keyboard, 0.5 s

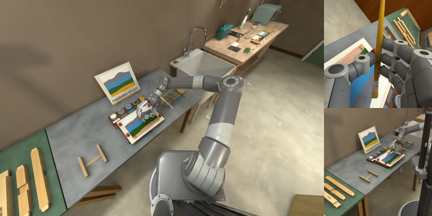R -133 615 374, -56 38 -74, -73 -64 23, 5, tips 0 -15 175, 30 14 178, 0 14 178, -30 13 178. Base. Camera 777, 0 81 58, 100 0 0

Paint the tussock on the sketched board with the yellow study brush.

> d2 f1 s124 q8 x5
